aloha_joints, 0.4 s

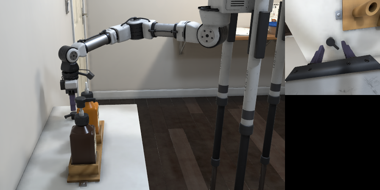R joints 39 90 -101 79 92 -80 35, 833 4 67, -1 0 -100, -8 100 1, 56. Torso joints 682. Base. Camera 672 1371 619, -9 -93 -35, -99 10 0
[0.679, 1.567, -1.756, 1.383, 1.612, -1.392, 0.619, 0.51, 0.682, 0.000, 0.000, 0.000]

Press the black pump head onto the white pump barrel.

[0.679, 1.564, -1.764, 1.380, 1.611, -1.384, 0.611, 0.51, 0.681, 0.000, 0.000, 0.000]
